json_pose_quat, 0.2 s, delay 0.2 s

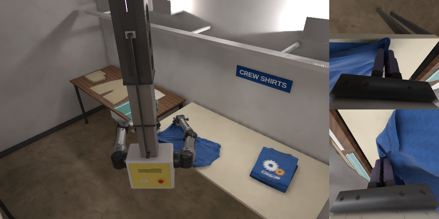R 821 -141 42, 63 31 -72, -64 -32 -70, 4. L 623 57 40, 18 16 -97, 72 65 24, 8. Base. Camera -1154 -232 1529, 83 8 -55, 5 -100 -7
{"right": {"position": [0.821, -0.141, 0.042], "rotation": [0.320, -0.787, 0.488, -0.199], "gripper": 0.004}, "left": {"position": [0.623, 0.057, 0.040], "rotation": [0.051, 0.403, 0.907, 0.111], "gripper": 0.008}, "base": [0.000, 0.000, 0.000]}

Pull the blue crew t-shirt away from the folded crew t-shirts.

{"right": {"position": [0.820, -0.139, 0.035], "gripper": 0.006}, "left": {"position": [0.636, 0.046, 0.031], "rotation": [0.049, 0.394, 0.911, 0.110], "gripper": 0.004}}
